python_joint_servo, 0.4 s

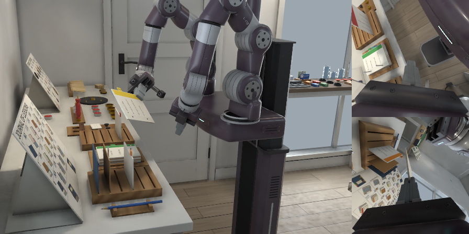R joints -2 8 36 125 -72 -73 57, 372 26 1112, 31 92 -22, -61 37 70, 3. L joints 8 -10 39 137 65 35 -19, 242 97 1007, 3 -52 -85, -77 54 -36, 0. Torso joints 751. Base. Camera 645 1284 1426, -30 -91 -28, -95 30 3
right.servo_j([-0.037, 0.133, 0.634, 2.181, -1.258, -1.282, 0.989])
right.gripper.move(0.003)
left.servo_j([0.142, -0.176, 0.684, 2.398, 1.136, 0.615, -0.332])
left.gripper.move(0.000)
torso.move(0.751)
base.move(0.000, 0.000, 0.000)

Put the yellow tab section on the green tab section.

right.servo_j([0.066, 0.302, 0.842, 2.200, -1.057, -1.583, 1.007])
right.gripper.move(0.000)
left.servo_j([0.142, -0.169, 0.668, 2.408, 1.138, 0.615, -0.333])
torso.move(0.749)
